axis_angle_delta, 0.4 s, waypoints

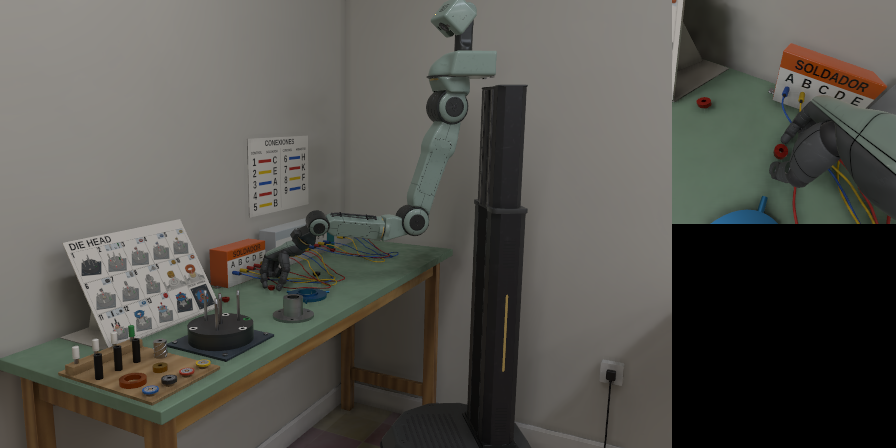R 687 107 19, 20 27 -94, 81 -59 0, 22, tips 19 26 148, 20 84 150, 8 51 88, -13 48 80. Base. Camera 557 2128 586, -4 -98 -18, -100 4 0

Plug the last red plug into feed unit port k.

position: 0.0 0.0 1.2; rotation: 0.00 -0.05 -1.00 0.1; gripper: 2.4; thumb: 0.0 0.0 0.1; index: -0.1 0.0 0.0; middle: -0.1 0.1 0.1; ring: 0.0 0.0 0.0
